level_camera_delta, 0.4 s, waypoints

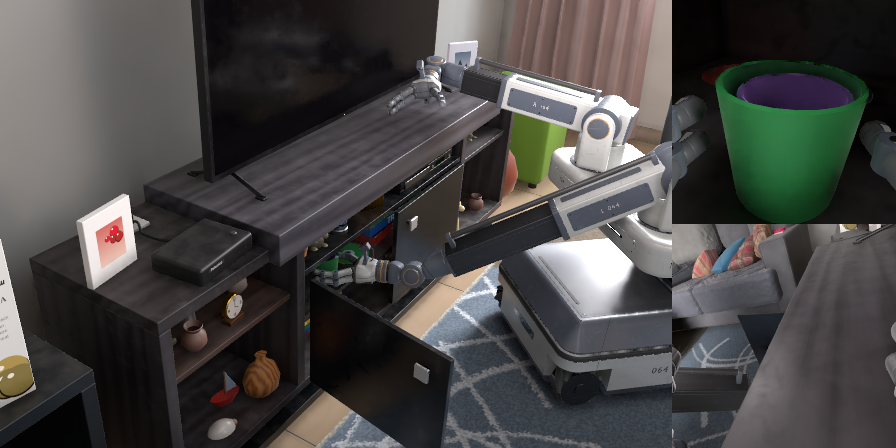R 239 698 1941, -31 14 -94, -92 22 33, 126, tips 0 -75 146, 12 74 147, -12 74 147. L -9 1067 1682, -96 7 27, 27 0 96, 95, tips 0 57 145, 12 -55 147, -12 -56 147. Camera 1377, 1 49 87, 100 -2 0

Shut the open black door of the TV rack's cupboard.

R500500500 L576495479500500500501t500500500i500500500m500500500
